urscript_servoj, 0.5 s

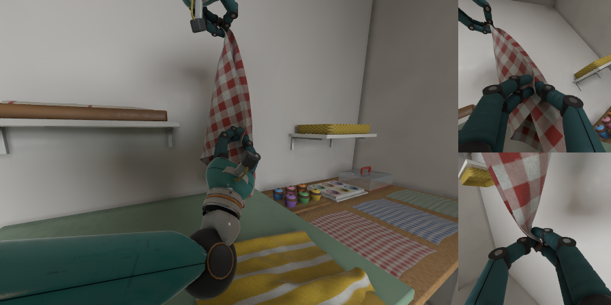R joints 139 43 -111 97 52 -102 20, 578 -181 1351, 76 -65 -3, 65 76 0, 0, tips 0 -3 144, 12 2 148, -12 0 146. L joints 70 10 -85 76 101 67 7, 503 -197 1084, 61 -51 60, -24 -85 -48, 0, tips 0 8 145, 12 -12 146, -12 -8 147. Torso joints 487. Base. Head -23 9. Camera 194 -36 1104, 91 -38 -15, -39 -92 0
servoj([2.4347, 0.7541, -1.9418, 1.6949, 0.9012, -1.7768, 0.3444]) # right
rq_move(255) # right
set_thumb([0.000, -0.003, 0.144]) # right
set_index([0.012, 0.002, 0.148]) # right
set_middle([-0.012, 0.000, 0.146]) # right
servoj([1.2164, 0.1679, -1.4805, 1.3301, 1.7687, 1.1636, 0.1141]) # left
rq_move(254) # left
set_thumb([0.000, 0.008, 0.145]) # left
set_index([0.012, -0.012, 0.146]) # left
set_middle([-0.012, -0.008, 0.147]) # left
set_torso([0.487])
set_base([0.000, 0.000, 0.0000])
set_head([-0.3991, 0.1500])

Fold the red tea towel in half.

set_thumb([0.000, 0.018, 0.132]) # right
set_index([0.012, -0.017, 0.137]) # right
set_middle([-0.012, -0.016, 0.137]) # right
rq_move(255) # left
set_thumb([0.000, 0.004, 0.146]) # left
set_index([0.012, -0.005, 0.146]) # left
set_middle([-0.012, -0.003, 0.146]) # left
set_head([-0.3976, 0.1500])
